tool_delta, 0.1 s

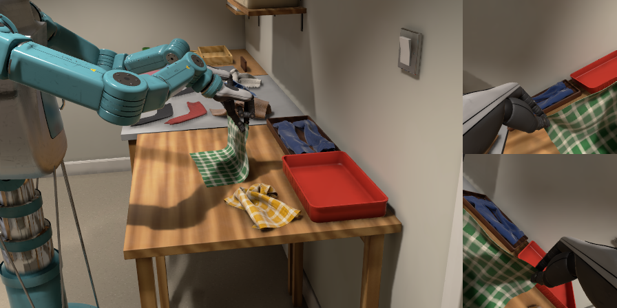R 21 444 1330, 20 98 4, 96 -21 20, 0, tips 13 39 125, 17 50 125, 6 45 63. L -27 444 1563, 26 94 -21, -95 20 -25, 0, tips 16 -40 125, 17 -51 126, 6 -45 63. Base. Camera 603, -1 37 93, 100 3 0

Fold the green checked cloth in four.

R500508514501500500501t503515495i502489496m500500500 L497492514499500499500t500486495i502513495m500500500 B500500500
